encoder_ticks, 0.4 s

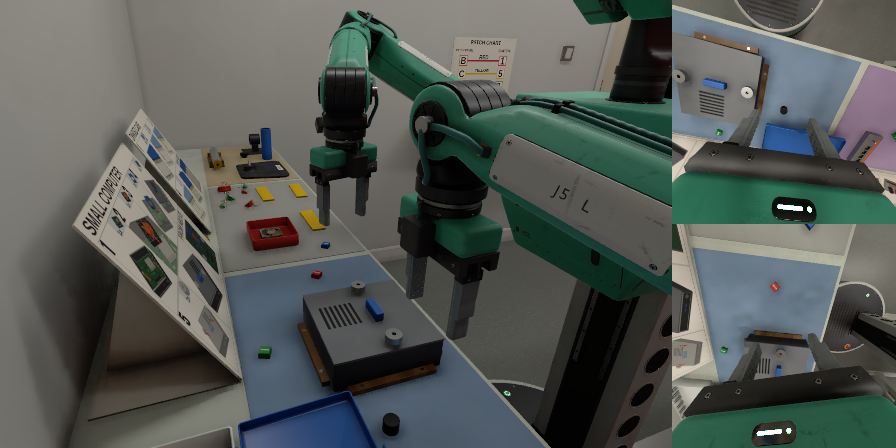R joints 128 37 -119 116 -64 75 141, 495 -153 166, 0 1 -100, -96 -27 0, 70. L joints 94 40 -77 115 99 -103 -101, 497 143 165, 0 0 -100, -5 100 0, 70. Torso joints 507. Base. Camera 735 456 430, -32 -86 -40, -94 34 1
3508,2475,699,3363,1319,2901,3655,70,3117,2498,1170,3353,3178,881,902,70,507,0,0,2048

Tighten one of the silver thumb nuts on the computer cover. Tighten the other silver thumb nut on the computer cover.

done
